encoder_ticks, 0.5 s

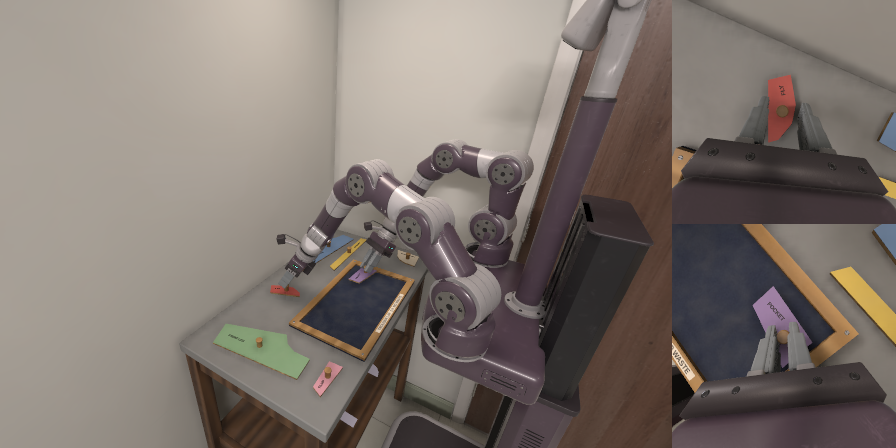R joints 12 -3 79 79 70 35 44, 418 -145 40, 28 49 -83, 87 -49 0, 16. L joints -18 45 16 86 109 -16 97, 599 79 52, 51 11 -85, 22 -98 0, 40. Torso joints 720. Base. Camera 24 760 691, 45 -78 -44, -86 -51 3
2189,2020,2943,2946,2847,2445,2552,16,1847,2562,2229,3025,3289,1865,3149,40,720,0,0,2048

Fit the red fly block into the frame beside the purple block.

2202,1998,2942,2971,2848,2444,2560,0,1847,2562,2229,3024,3288,1865,3149,40,720,0,0,2048
